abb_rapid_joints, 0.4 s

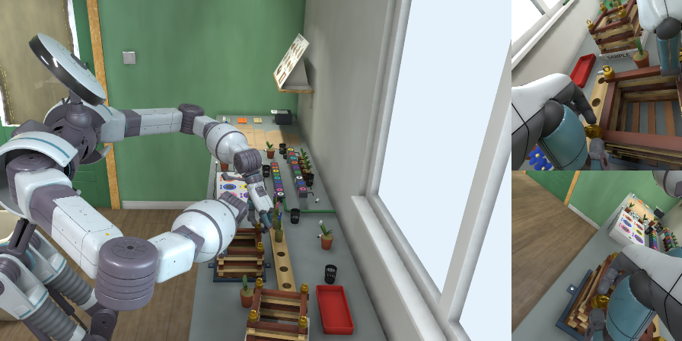R joints 113 52 -99 118 104 -49 -38, 570 -69 118, 1 0 -100, -8 100 0, 14, tips 24 34 133, 26 82 135, 9 54 92. L joints 105 48 -88 109 77 -50 6, 700 62 118, -1 0 -100, -55 83 0, 14, tips 24 -34 134, 26 -82 135, 9 -54 92. Torso joints 441. Base. Camera 602 -1278 976, 5 91 -42, 100 -4 3
T_ROB_R: MoveAbsJ [113.1,51.9,-98.7,117.7,103.6,-49.2,-37.6], vmax, fine, tool0;
T_ROB_R: g_MoveTo 13.6;
T_ROB_R: Set_thumb [23.7,34.5,133.2];
T_ROB_R: Set_index [25.7,82.3,135.1];
T_ROB_R: Set_middle [8.9,54.5,92.0];
T_ROB_L: MoveAbsJ [105.4,47.5,-88.0,108.6,77.3,-49.6,6.3], vmax, fine, tool0;
T_ROB_L: g_MoveTo 13.7;
T_ROB_L: Set_thumb [24.0,-33.9,133.5];
T_ROB_L: Set_index [26.0,-81.6,135.3];
T_ROB_L: Set_middle [8.7,-54.4,91.9];
Set_torso [441.4];
Set_base [0.0,0.0,0.0];

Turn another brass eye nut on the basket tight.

T_ROB_R: MoveAbsJ [108.8,42.5,-92.5,106.1,118.5,-75.1,-79.9], vmax, fine, tool0;
T_ROB_R: Set_thumb [23.8,34.4,132.7];
T_ROB_R: Set_index [25.5,82.4,135.0];
T_ROB_R: Set_middle [8.9,54.6,92.3];
T_ROB_L: MoveAbsJ [97.0,45.3,-79.5,116.5,47.3,-68.9,53.1], vmax, fine, tool0;
T_ROB_L: g_MoveTo 13.3;
T_ROB_L: Set_thumb [23.9,-34.2,133.5];
T_ROB_L: Set_index [26.1,-81.0,135.1];
T_ROB_L: Set_middle [8.8,-54.0,92.7];
Set_torso [442.3];
Set_base [-0.1,0.1,0.0];
